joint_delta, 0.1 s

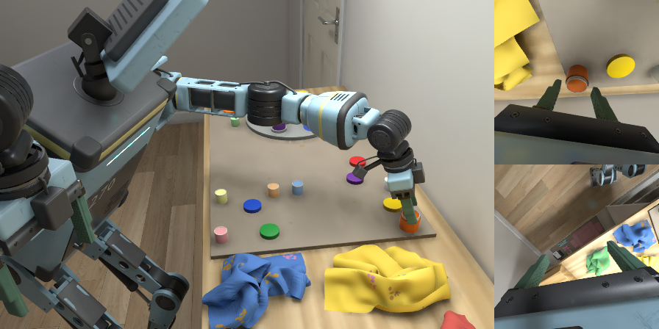R joints 40 119 23 112 130 -104 32, 342 -403 1125, 0 0 -100, 0 100 0, 110. L joints 120 6 -83 29 75 -73 24, 776 166 863, 34 0 -94, 0 100 0, 57. Torso joints 332. Base. Camera 700 -668 1484, -30 79 -53, 95 32 -6

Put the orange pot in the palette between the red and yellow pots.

L482495502487492517494500 B500500500
